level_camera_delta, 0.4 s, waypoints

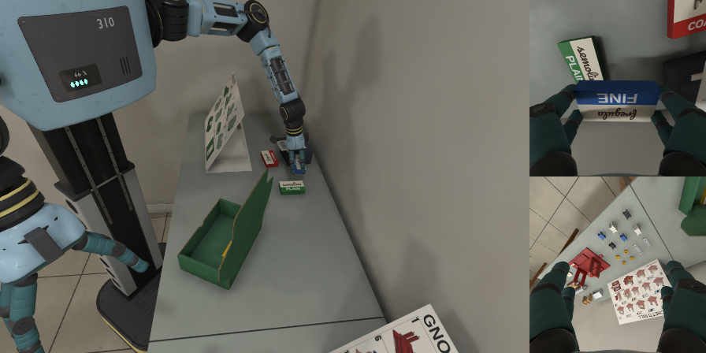R -196 353 151, 32 93 -20, 54 0 84, 112, tips 19 -66 131, 19 66 131, -19 66 131, -19 -66 131. L 176 626 819, 23 97 0, 2 -1 100, 90, tips 19 52 131, 19 -54 131, -19 -54 132, -19 52 131. Base. Camera 1524, 5 66 75, 100 -8 0

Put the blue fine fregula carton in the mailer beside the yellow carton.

R500500499t500500500i500500500m500500500 L360473397499505501485t500487501i500523501m500522501r500478501 B500500500
